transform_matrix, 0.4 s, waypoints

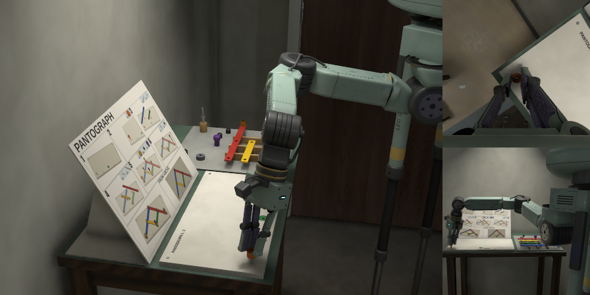R 862 54 51, 29 3 -96, 8 -100 -1, 17. Base. Camera 1481 759 706, -55 -72 -42, -79 61 0
matrix: 0.955 0.082 0.285 0.862 0.076 -0.997 0.032 0.054 0.287 -0.009 -0.958 0.051; gripper: 0.017
base: 0.000 0.000 0.000

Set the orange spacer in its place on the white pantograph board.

matrix: 0.955 0.082 0.285 0.862 0.076 -0.997 0.032 0.053 0.287 -0.009 -0.958 0.049; gripper: 0.000
